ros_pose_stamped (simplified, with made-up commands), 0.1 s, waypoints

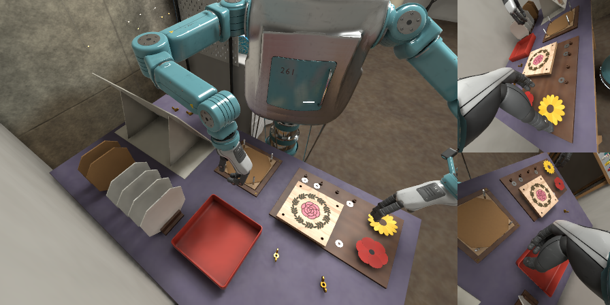R 490 -161 138, -7 -43 -90, 28 86 -43, 18, tips 15 30 124, 21 63 125, 4 63 125. L 477 299 81, 0 0 -100, -38 92 0, 89, tips 15 5 125, 21 -98 125, 4 -99 125. Base. Camera 830 -54 656, -61 -18 -77, -25 97 -3
right_pose: {position: {x: 0.4903, y: -0.1613, z: 0.1378}, orientation: {x: -0.147, y: -0.964, z: 0.222, w: 0.003}}
right_gripper: {position: 0.0182}
right_thumb: {thumb_x: 0.0148, thumb_y: 0.0299, thumb_z: 0.1239}
right_index: {index_x: 0.0209, index_y: 0.0627, index_z: 0.1250}
right_middle: {middle_x: 0.0039, middle_y: 0.0634, middle_z: 0.1252}
left_pose: {position: {x: 0.4769, y: 0.2991, z: 0.0811}, orientation: {x: -0.195, y: 0.981, z: -0.001, w: 0.001}}
left_gripper: {position: 0.0892}
left_thumb: {thumb_x: 0.0153, thumb_y: 0.0054, thumb_z: 0.1248}
left_index: {index_x: 0.0211, index_y: -0.0983, index_z: 0.1255}
left_middle: {middle_x: 0.0042, middle_y: -0.0994, middle_z: 0.1252}
base: {forward: 0.0000, left: 0.0000, turn_left: 0.000}

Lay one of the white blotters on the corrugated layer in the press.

right_pose: {position: {x: 0.5227, y: -0.2001, z: 0.1561}, orientation: {x: -0.162, y: -0.972, z: 0.170, w: 0.001}}
right_thumb: {thumb_x: 0.0149, thumb_y: 0.0300, thumb_z: 0.1239}
right_index: {index_x: 0.0209, index_y: 0.0628, index_z: 0.1251}
right_middle: {middle_x: 0.0038, middle_y: 0.0646, middle_z: 0.1254}
left_pose: {position: {x: 0.4767, y: 0.2987, z: 0.0805}, orientation: {x: -0.198, y: 0.980, z: 0.000, w: 0.002}}
left_gripper: {position: 0.0886}
left_thumb: {thumb_x: 0.0155, thumb_y: 0.0054, thumb_z: 0.1249}
left_index: {index_x: 0.0210, index_y: -0.0985, index_z: 0.1254}
left_middle: {middle_x: 0.0042, middle_y: -0.0987, middle_z: 0.1252}
base: {forward: -0.0001, left: 0.0001, turn_left: 0.001}
